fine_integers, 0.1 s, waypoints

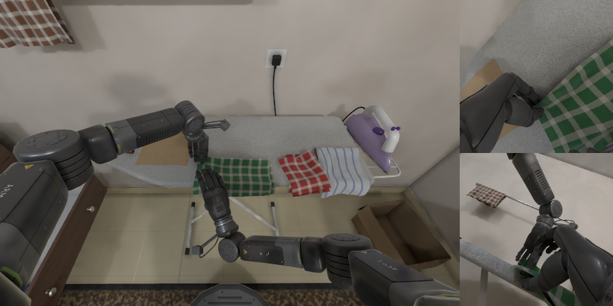R 449 93 905, 89 41 -20, 18 9 98, 67, tips 15 5 125, 21 89 126, 4 85 125, -13 86 121, -27 81 109. L 548 101 901, -37 2 -93, -93 5 37, 0, tips 15 -39 124, 22 -53 126, 4 -54 125, -12 -47 122, -28 -51 109. Base. Head 0 49. Camera 71 1 1484, 66 0 -75, 0 -100 0
44900,9309,90506,10858,17022,13813,6722,1477,456,12469,2081,8881,12578,424,8473,12528,-1277,8581,12145,-2731,8140,10927,54814,10056,90144,19587,-20786,-4020,0,1515,-3912,12397,2183,-5261,12610,371,-5385,12541,-1234,-4665,12158,-2775,-5124,10885,0,0,0,4,8483

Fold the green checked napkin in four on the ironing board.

44953,9233,90546,10861,17023,13814,6103,1478,675,12470,2081,8631,12578,424,7969,12528,-1277,8076,12145,-2730,7697,10928,54836,10008,90140,19615,-20823,-3836,6,1601,-4502,12166,2009,-4624,12381,434,-5153,12423,-1233,-4702,12157,-2776,-5189,10950,6,36,1,4,8473
